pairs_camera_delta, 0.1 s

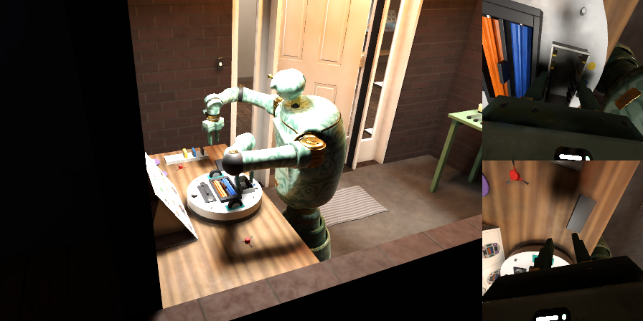R -145 -102 1906, -3 88 48, 67 -34 66, 36. L 15 102 1730, -1 88 48, 93 -16 33, 57. Base. Camera 1022, 3 -87 -49

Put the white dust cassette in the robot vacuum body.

R: position x=+0 y=+0 z=+0 | L: position x=-1 y=+8 z=+4 grip=-10 | base forward=+0 left=+0 turn_left=+0.0
